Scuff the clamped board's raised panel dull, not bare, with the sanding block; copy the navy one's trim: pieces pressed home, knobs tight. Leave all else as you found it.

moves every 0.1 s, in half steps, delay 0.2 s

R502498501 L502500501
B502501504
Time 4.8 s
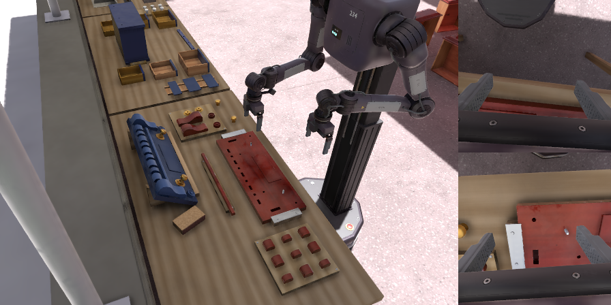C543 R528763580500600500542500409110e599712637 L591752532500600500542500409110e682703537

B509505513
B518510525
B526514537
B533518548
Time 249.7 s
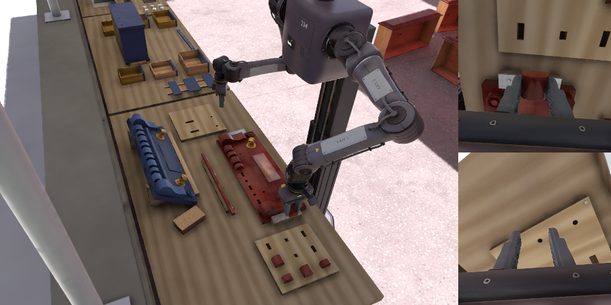C543 R492765620500600501494501400037e574709625 L554766460500600500408500462033e609652438

L430496609
L430498609
L428498608e395552536
L428498608e391544545
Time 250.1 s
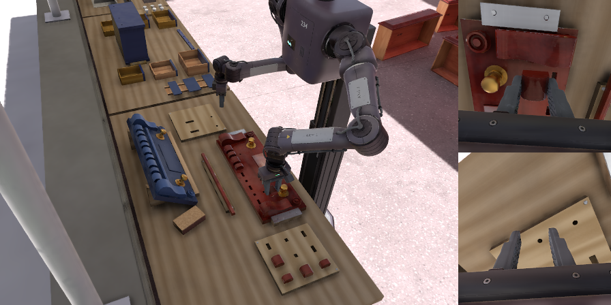C543 R492765620500600501493501400037e574709625 L538766484500600500407500462033e589665441

L429498607
L430502605
L443516589
L465540560501500503500
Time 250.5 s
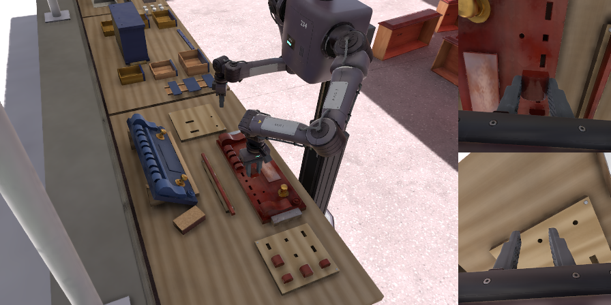C543 R492765620500600500493500400037e574708625 L522767508501600500408500462033e566674454

L483552532
L496546509
L501528498
L503510499
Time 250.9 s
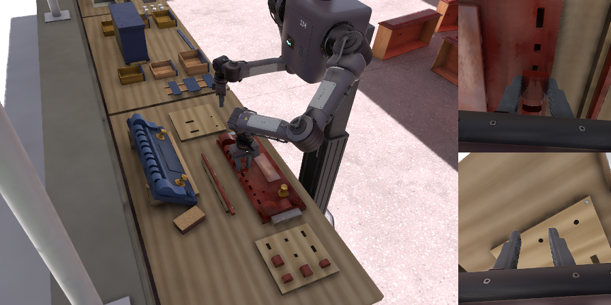C543 R492765620500600500493500400037e574708625 L516776517500600499408500462033e559680462

hold
hold
hold
hold
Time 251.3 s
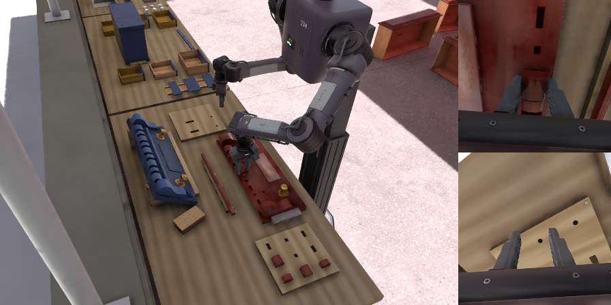C543 R492765620500600500493500400037e574708625 L516778517500600500407500462033e560681463

hold
L502500497
L502500497
hold
hold
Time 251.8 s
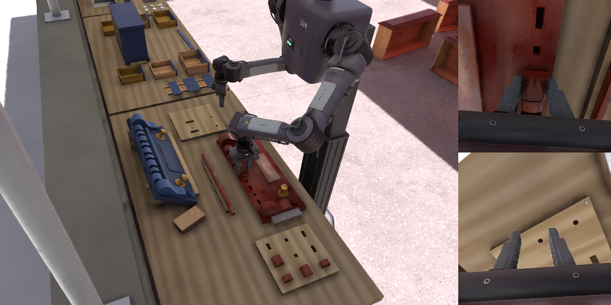C543 R492765620500600500493500400037e574708625 L516778516500600500408500462033e560681462

L504510501
L504520501
L502518501
L502518501
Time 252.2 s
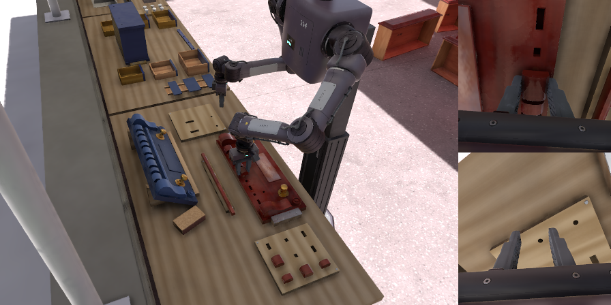C543 R492765620500600500494500400037e574708625 L516779516500600499408500462033e560681463

hold
hold
L501502498
L501490498
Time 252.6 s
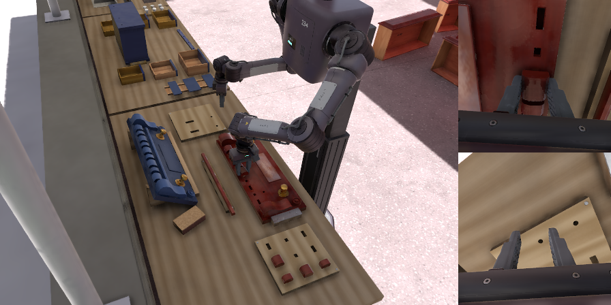C543 R493765620500600500494500400037e574708625 L516779516500600499407500462033e560681463

L501488498
L504490501
L504496501500500500500
hold
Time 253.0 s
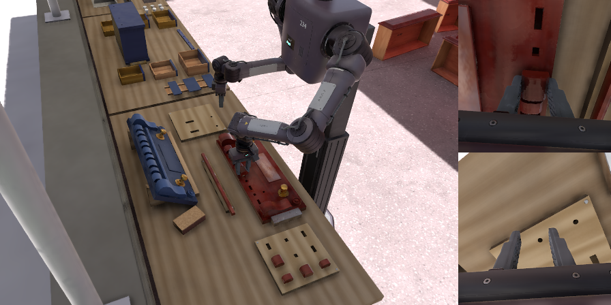C543 R492765620500600500494500400037e574708625 L516778516500600500407500462033e560681462

L502500501
L501510503
L501520503
L502516501
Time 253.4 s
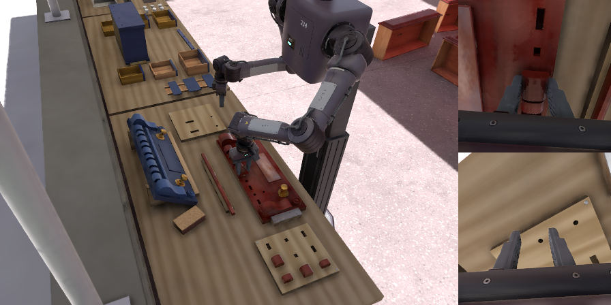C543 R492765620500600500493500400037e574708625 L516779516500600500408500462033e560681463

L504510498
hold
hold
L503506499
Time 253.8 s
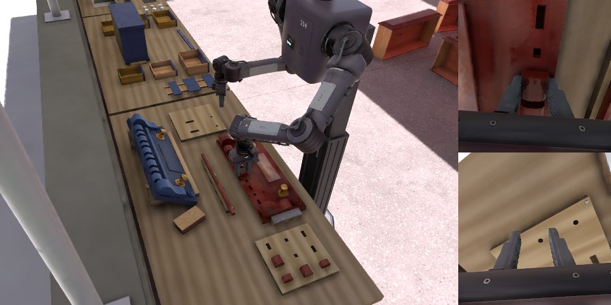C543 R492765620500600500493500400037e574708625 L516781516500600500408500462033e560682463

L503510499
L503512499
L503514499
L503514499
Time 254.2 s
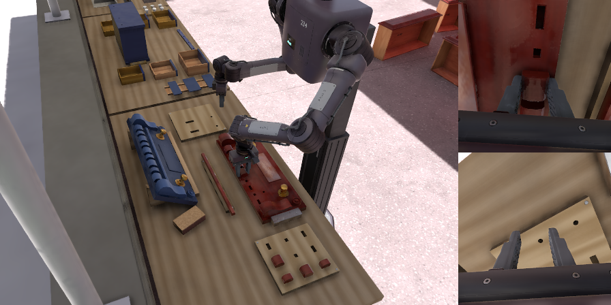C543 R492765620500600500493500400037e574708625 L516782516499600501408500462033e560682464

hold
L503508499
L503502499
L503498499e492494502
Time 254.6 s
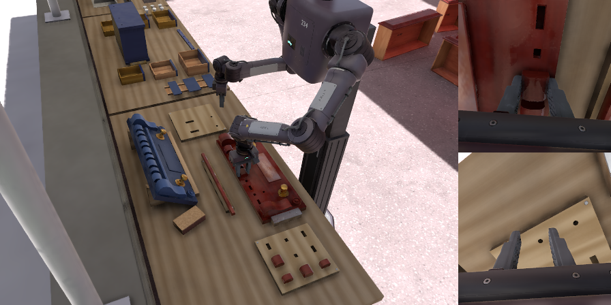C543 R492765620500600500493500400037e574708625 L516782516499600500408500462033e560682464

L503494499
hold
hold
L502492501498500499511
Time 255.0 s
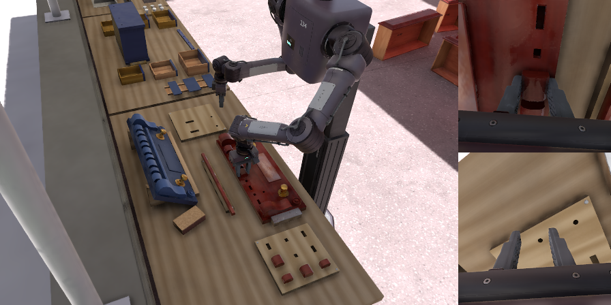C543 R492765620500600500493500400037e574708625 L516782516499600500408500462033e560682463

hold
hold
hold
hold
L503500499
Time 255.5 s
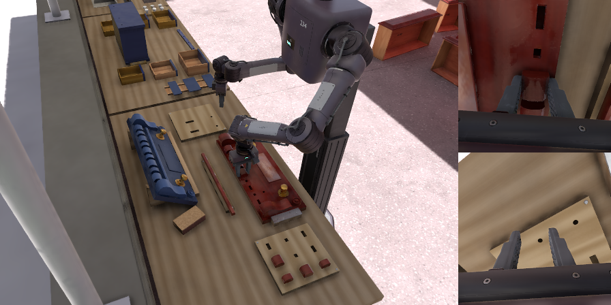C543 R492765620500600500493500400037e574708625 L516781516500600500408500462044e560681463

L502492497
L502476497
L508458491
L517446478
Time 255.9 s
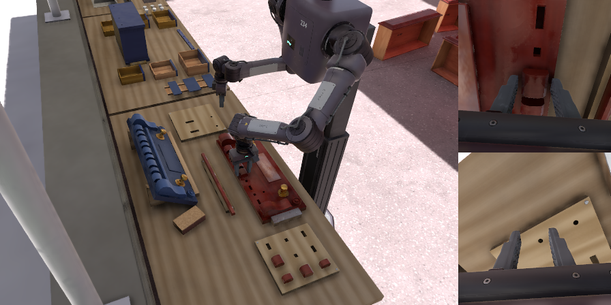C543 R492765620500600500493500400037e574708625 L516778516500600500408500462044e559681463

L535452451
L554474418
L565490399
L571496393
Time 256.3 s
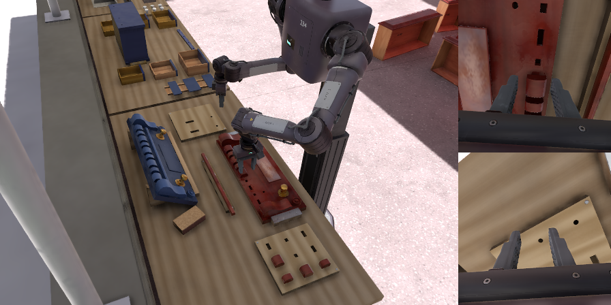C543 R492765620500600500493500400037e574708625 L523769505500600500408500462044e569675452

L571498393
L570500395
L569498397
L569498397
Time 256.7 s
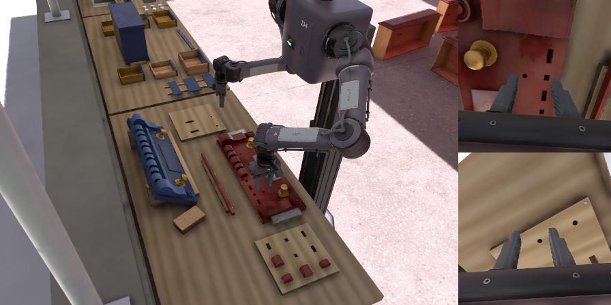C543 R492765620500600500493500400037e574708625 L539769481500600500408500462044e591664441

L570498395
L570498395
L570498395
L569498397
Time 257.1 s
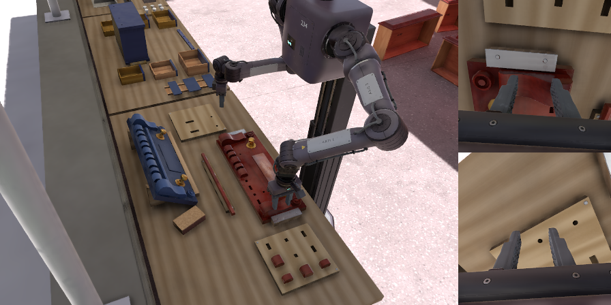C543 R492765620500600500493500400037e574708625 L554768458500600500408500462044e609652438

L567498396
L569498397
L569496397
L569496397
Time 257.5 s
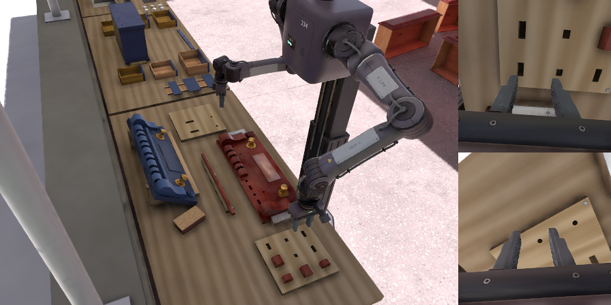C543 R492765620500600501493501400037e574708625 L569768434500600500408500462044e620644439

L560508410
L546526435
L527534463
L509534487
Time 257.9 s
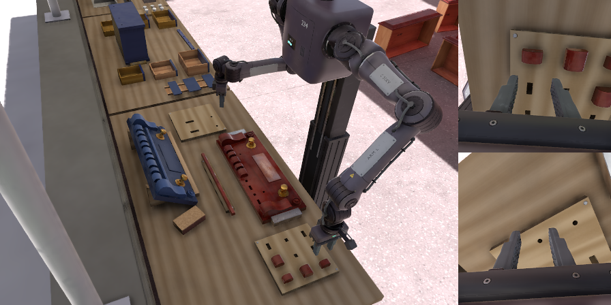C543 R492765620500600501493501400037e574708625 L582771414500600500408500462044e621643440

L503524499
L501510503
hold
hold
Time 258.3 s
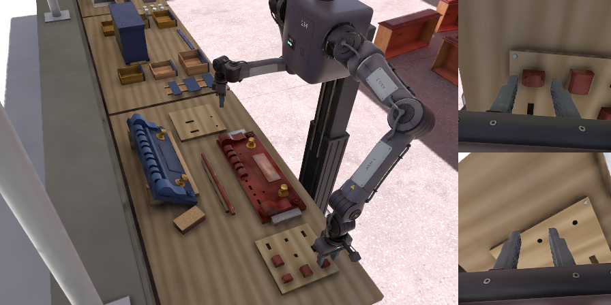C543 R492765620500600501493501400037e574708625 L583777411500600500408500462044e619646439

hold
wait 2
L501496506
hold
hold
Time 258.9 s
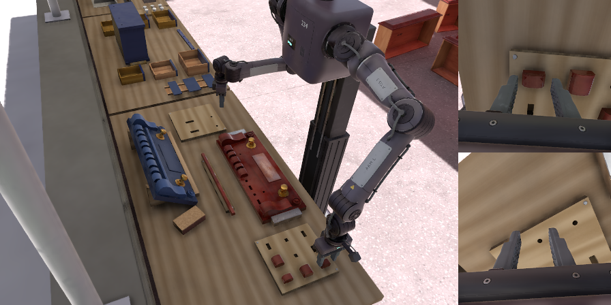C543 R492765620500600501493501400037e574708625 L583777412500600500408500462044e619646439

L501498503
hold
L501500503
L501508503
L502516504
L504520505
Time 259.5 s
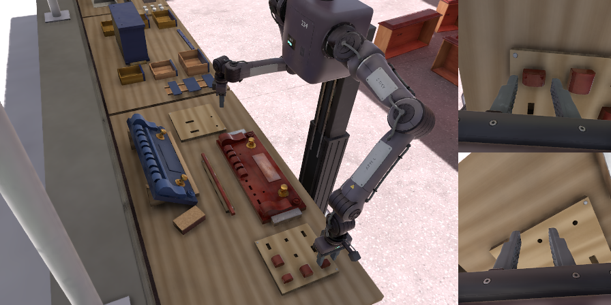C543 R492765620500600501493501400037e574708625 L583777412500600500408500462044e618647439

L502522504e481510497
L501518503e481508497
L497510501e493512500
Le497508501
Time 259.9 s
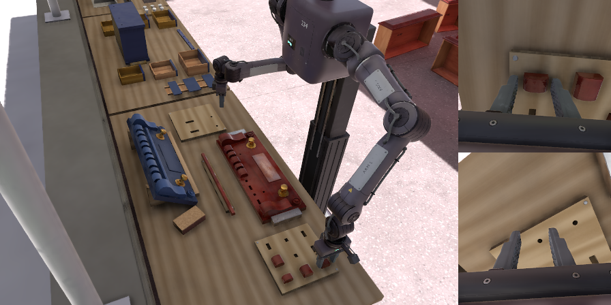C543 R492765620500600501493501400037e574708625 L584782412500600500408500462044e615649439

hold
hold
hold
L501498503500500500460
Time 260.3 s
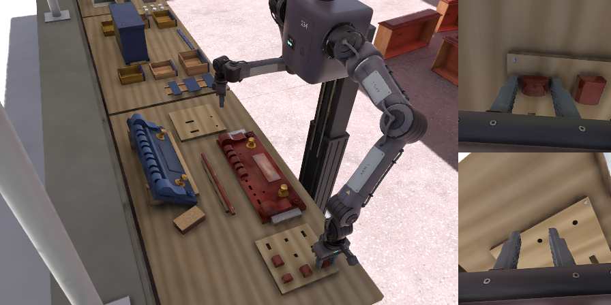C543 R492765620500600501493501400037e574708625 L584783412500600500408500462044e615650439

L501498503500500500460
L501498503500500500460
hold
L502498501500500500466
hold
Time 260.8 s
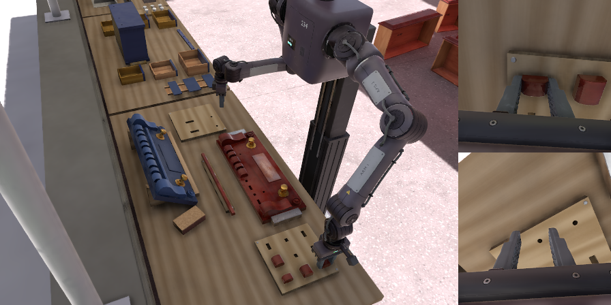C543 R492765620500600501493501400037e574708625 L584783412500600500408500462033e615650439

L501494503
L501480503
L501464503
L495446511
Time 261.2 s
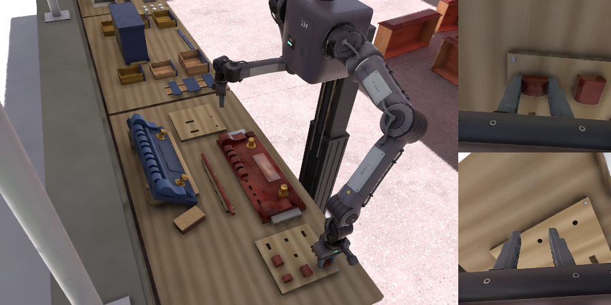C543 R492765620500600501493501400037e574708625 L584781412500600500408500462033e616649439

L486434524
L467442553
L451460580
L437480595
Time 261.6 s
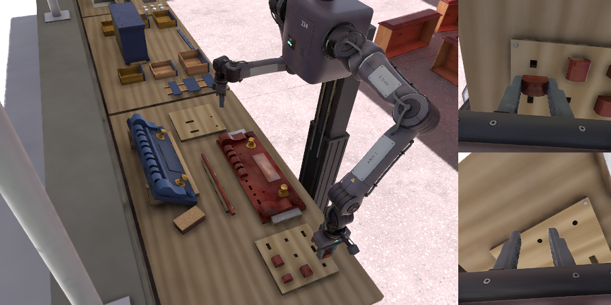C543 R492765620500600501493501400037e574708625 L580769418500600500408500462033e622641440

L432494602
L432498606
L433498604
L435498605
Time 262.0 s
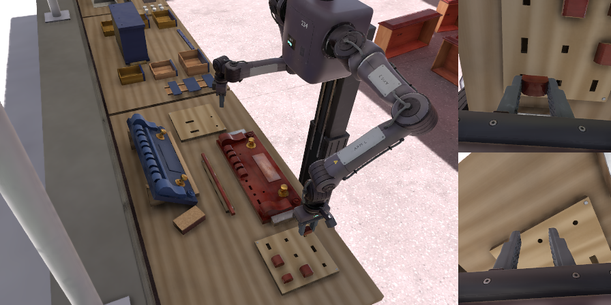C543 R492765620500600501493501400037e574709625 L565767440500600500408500462033e618645439

L433496607
L432496606e427542497
L433498604
L431498603
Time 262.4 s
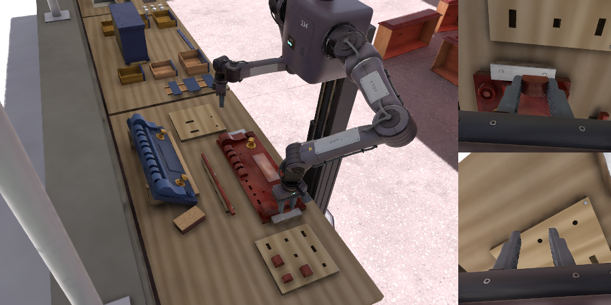C543 R492765620500600501493501400037e574708625 L550766463500600500408500462033e605654438

L433498604
L433496604
L434498603
L437502602
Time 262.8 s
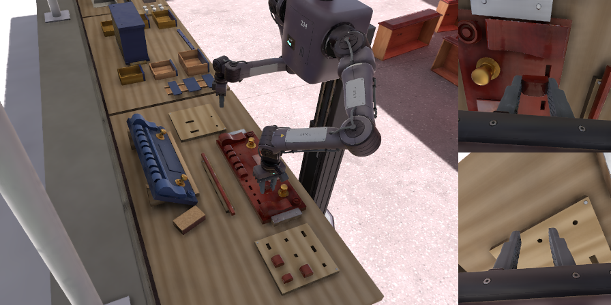C543 R492765620500600501493501400037e574708625 L534766486500600500408500462033e585665442

L441510595e408538554
L456530569
L476548539
L493548517
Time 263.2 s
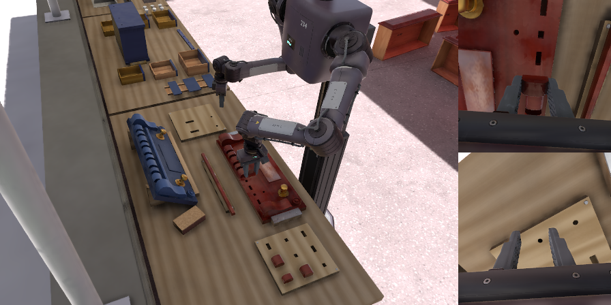C543 R492765620500600500493500400037e574708625 L521770505501600500408501462033e567674453

L502536504
L504518498
hold
hold
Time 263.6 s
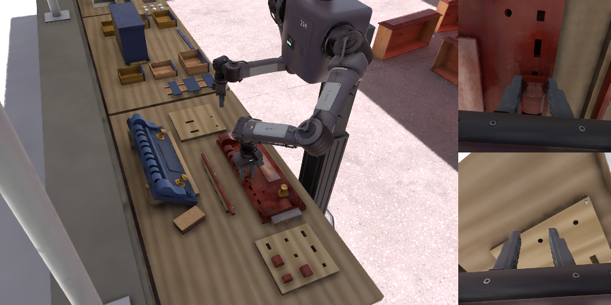C543 R492765620500600500493500400037e574708625 L520778507500600500408500462033e565678457

hold
hold
hold
hold
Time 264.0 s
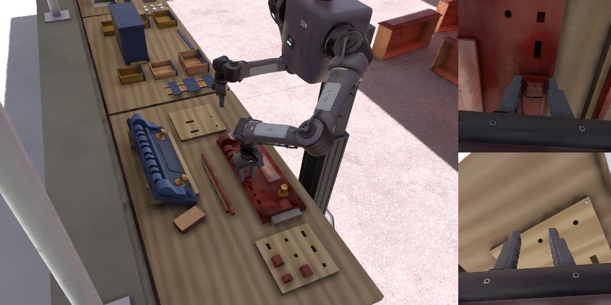C543 R492765620500600500493500400037e574708625 L520778507500600500408500462033e565678457

hold
hold
L501500498
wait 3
L503510499
L503522499
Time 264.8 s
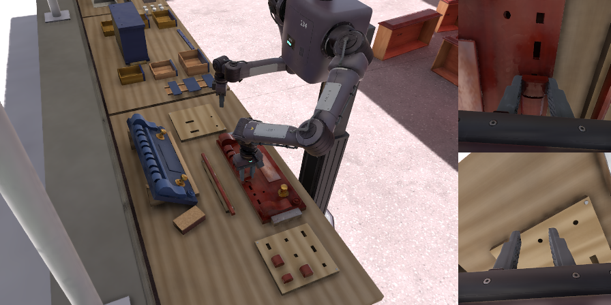C543 R492765620500600500493500400037e574708625 L520778507500600500408500462033e566678456

L502518501
L503512499
hold
hold
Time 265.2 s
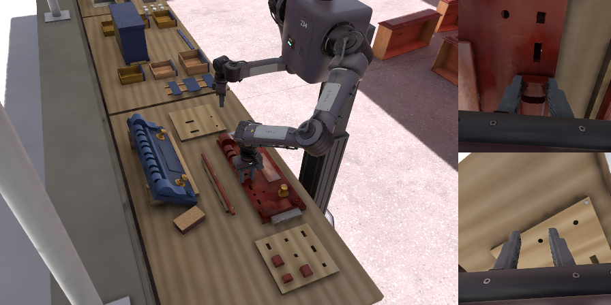C543 R492765620500600500493500400037e574708625 L520782507500600500408500462033e566679457

L502506501
L502512501
L502514501
L503516499
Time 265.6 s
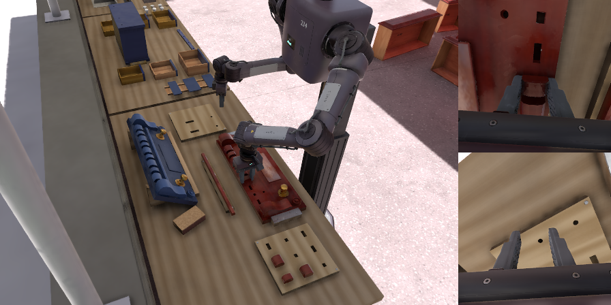C543 R492765620500600500493500400037e574708625 L520782507500600500408500462033e565680458

hold
hold
L503510499
L503504499
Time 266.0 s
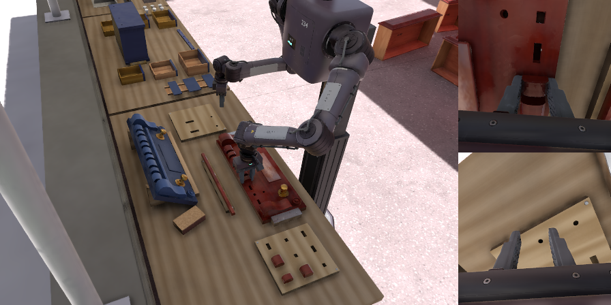C543 R492765620500600500493500400037e574708625 L520782507500600500407500462033e565680458

L503500499
L503496499
hold
hold
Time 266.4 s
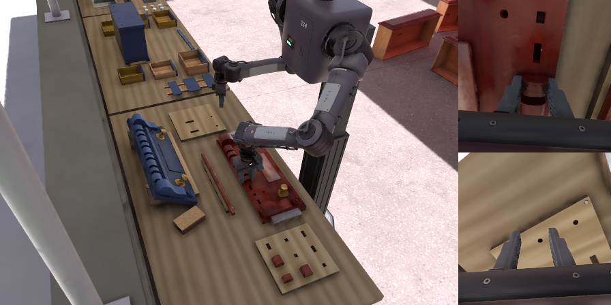C543 R492765620500600500493500400037e574709625 L520782507500600500408500462033e566680458

L502494501500500500511
hold
hold
hold
hold
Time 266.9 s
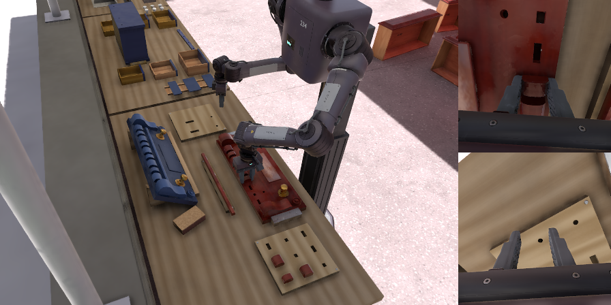C543 R492765620500600500493500400037e574708625 L520782507500600500408500462043e566679457

L503500499
L503492499
L503474499
L504456491
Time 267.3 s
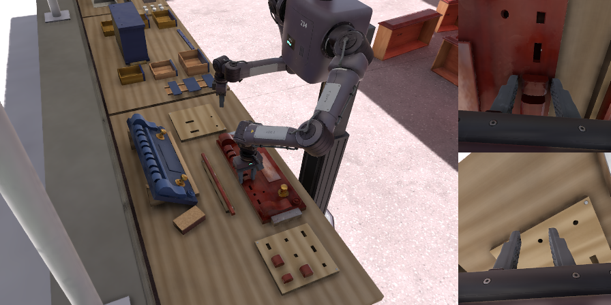C543 R492765620500600500493500400037e574708625 L520781507500600500408500462044e566679457

L508446474
L516452443
L525472408e549456451
L532490384
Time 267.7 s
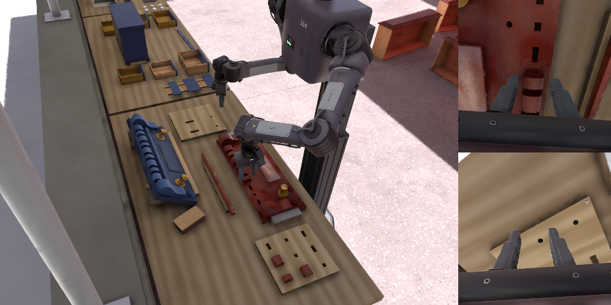C543 R492765620500600500493500400037e574708625 L522770501500600500408500462044e570674451

L533496378
L533498378
L533498378
L532498380
